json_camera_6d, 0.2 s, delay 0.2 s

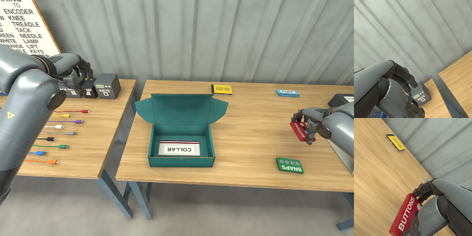R 489 46 641, 17 67 73, 1 -74 67, 86, tips 17 -5 124, 28 97 125, 6 98 125, -17 92 121. L -286 -110 512, 0 37 93, 0 93 -37, 42, tips 16 -18 123, 26 -76 125, 6 -76 125, -15 -76 121. Base. Head 0 46. Camera 628, 0 -69 -72
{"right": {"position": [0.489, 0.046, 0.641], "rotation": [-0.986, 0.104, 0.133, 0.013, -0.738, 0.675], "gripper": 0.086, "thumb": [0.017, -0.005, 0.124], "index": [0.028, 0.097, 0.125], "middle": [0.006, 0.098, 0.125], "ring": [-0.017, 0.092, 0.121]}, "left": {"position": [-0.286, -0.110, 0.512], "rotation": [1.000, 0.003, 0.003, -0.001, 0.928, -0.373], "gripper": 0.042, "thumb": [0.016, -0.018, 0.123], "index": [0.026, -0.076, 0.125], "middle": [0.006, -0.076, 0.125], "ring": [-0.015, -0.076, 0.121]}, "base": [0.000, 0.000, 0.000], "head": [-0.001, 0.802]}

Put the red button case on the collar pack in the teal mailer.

{"right": {"position": [0.387, 0.054, 0.629], "rotation": [-0.989, 0.094, 0.115, 0.010, -0.729, 0.684], "gripper": 0.071, "thumb": [0.018, 0.014, 0.127], "index": [0.027, 0.084, 0.126], "middle": [0.006, 0.091, 0.125], "ring": [-0.017, 0.091, 0.121]}, "left": {"position": [-0.286, -0.110, 0.512], "rotation": [1.000, 0.003, 0.003, -0.002, 0.928, -0.372], "gripper": 0.042, "thumb": [0.016, -0.018, 0.123], "index": [0.026, -0.076, 0.124], "middle": [0.006, -0.076, 0.125], "ring": [-0.015, -0.076, 0.121]}, "base": [0.000, 0.000, 0.000], "head": [-0.002, 0.802]}
